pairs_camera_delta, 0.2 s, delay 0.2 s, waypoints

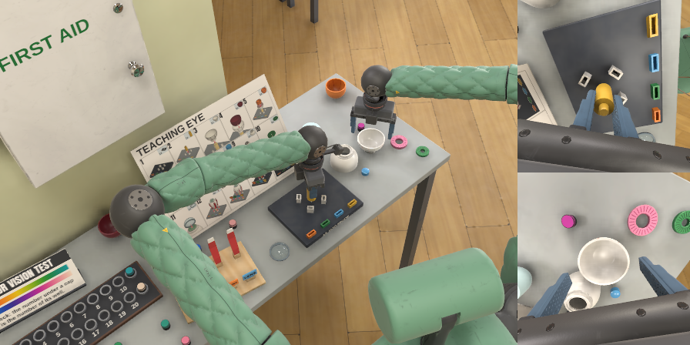R 347 -126 1771, 8 62 78, 95 19 -25, 102. L 152 50 1668, 8 62 78, 21 75 -62, 25. Base. Camera 1418, -8 -62 -78

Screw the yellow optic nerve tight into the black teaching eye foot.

R: position x=+0 y=+0 z=+0 | L: position x=+1 y=+7 z=+8 grip=-5 | base forward=+0 left=-1 turn_left=+0.0
